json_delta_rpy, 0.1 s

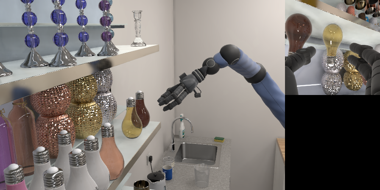R 815 82 156, 76 32 -57, -39 92 0, 74, tips 0 -49 177, 15 47 178, -15 47 178. Camera 514 1316 480, 30 -93 -22, -95 -30 -4

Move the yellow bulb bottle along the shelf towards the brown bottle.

{"arm": {"position": {"x": -0.5, "y": -0.4, "z": 0.0}, "grip": 0.49}}
